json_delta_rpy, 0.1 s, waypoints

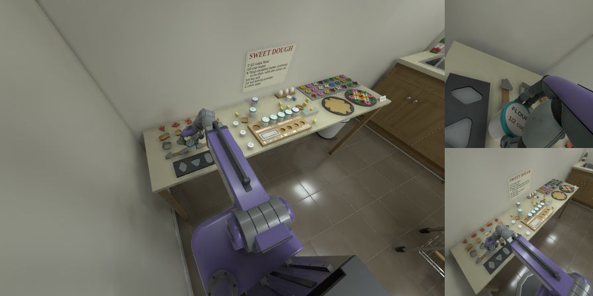R 593 59 127, -1 1 -100, 55 84 0, 50, tips 16 14 122, 23 79 123, 6 78 123, -8 29 68, -17 31 60. Base. Camera 22 138 811, 53 -27 -80, -45 -89 0

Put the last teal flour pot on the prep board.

{"arm": {"position": {"x": 15.3, "y": -121.6, "z": -0.9}, "rotation": {"roll": -0.8, "pitch": -0.2, "yaw": -14.9}, "grip": 0.37, "thumb": {"thumb_x": -1.0, "thumb_y": 9.0, "thumb_z": -1.0}, "index": {"index_x": -0.1, "index_y": -4.1, "index_z": 0.0}, "middle": {"middle_x": 0.0, "middle_y": -6.7, "middle_z": -0.8}, "ring": {"ring_x": 0.0, "ring_y": 0.1, "ring_z": -4.1}, "little": {"little_x": 1.1, "little_y": 0.0, "little_z": -2.1}}, "base": {"forward": -0.3, "left": 0.9, "turn_left": 0.0}}
